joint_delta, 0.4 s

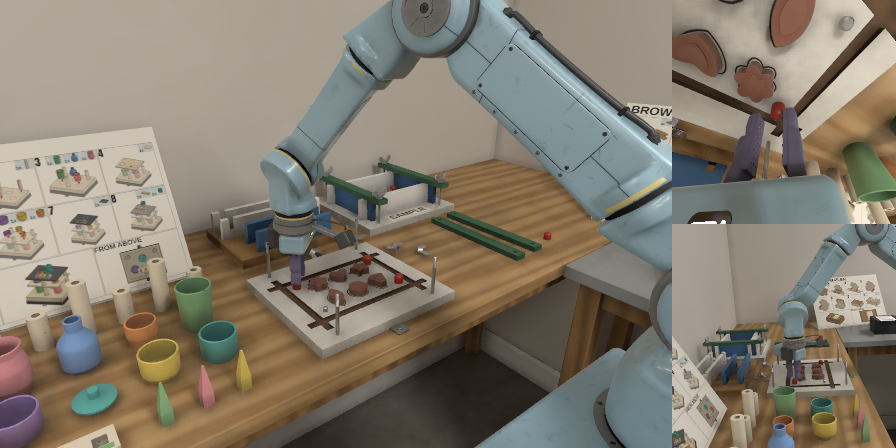R joints -15 46 4 94 -16 47 -38, 593 163 847, 0 0 -100, -71 70 1, 22. Torso joints 498. Camera -42 525 1251, 75 -53 -39, -58 -82 -1

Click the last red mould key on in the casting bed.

R585452508575501469439504
